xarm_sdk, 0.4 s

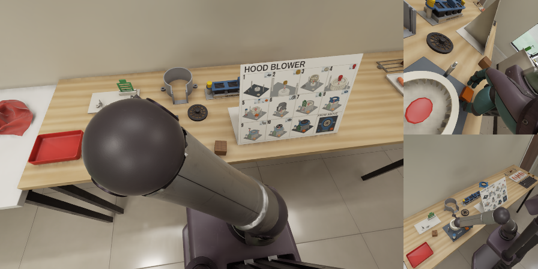R 349 213 35, -2 -1 -100, 2 -100 1, 43, tips 15 18 125, 23 76 125, 6 76 125, -10 41 66, -21 39 60. Base. Camera 9 147 646, 51 -7 -85, -13 -99 0
arm.set_servo_cartesian([348.5, 213.2, 34.7, 179.5, 1.1, 1.2])
arm.set_gripper_position(380)
arm.move_thumb(15.0, 17.9, 124.6)
arm.move_index(23.4, 75.9, 125.2)
arm.move_middle(6.3, 75.7, 125.0)
arm.move_ring(-9.8, 40.5, 65.7)
arm.move_little(-21.4, 39.2, 59.6)
base.move(0.0, 0.0, 0.0)

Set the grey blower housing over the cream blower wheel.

arm.set_servo_cartesian([380.9, 211.6, 103.0, 180.1, 1.1, 10.0])
arm.set_gripper_position(270)
arm.move_thumb(15.0, 23.9, 124.6)
arm.move_index(23.4, 65.9, 125.2)
arm.move_middle(6.3, 70.7, 125.0)
arm.move_ring(-9.8, 40.5, 65.5)
arm.move_little(-20.8, 39.3, 59.1)
base.move(0.0, 0.1, 0.0)
